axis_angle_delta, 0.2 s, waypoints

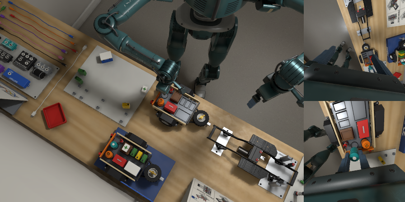R 425 -161 1008, -1 0 -100, 92 -40 -1, 27. L 516 187 1269, 0 0 -100, 57 -82 0, 110. Base. Camera 880 -163 2172, -32 -4 -95, -13 99 0

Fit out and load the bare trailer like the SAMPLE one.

right position: -0.1 -0.1 -1.2; gripper: 0.0
left position: 0.0 0.0 0.0
